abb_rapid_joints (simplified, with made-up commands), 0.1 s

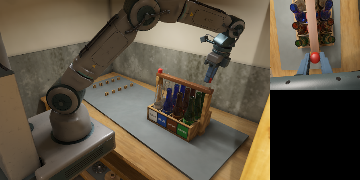R joints 47 38 18 69 -1 80 -118, 546 -320 1152, 1 21 -98, 100 -8 -1, 23. Torso joints 603. Base. Camera -243 -594 1477, 67 59 -44, 66 -75 0
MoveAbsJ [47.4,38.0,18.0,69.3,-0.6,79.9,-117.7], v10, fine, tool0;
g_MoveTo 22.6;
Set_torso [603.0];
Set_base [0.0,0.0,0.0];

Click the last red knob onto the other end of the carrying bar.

MoveAbsJ [47.7,39.5,17.6,66.8,-1.3,80.9,-119.0], v150, fine, tool0;
g_MoveTo 0.0;
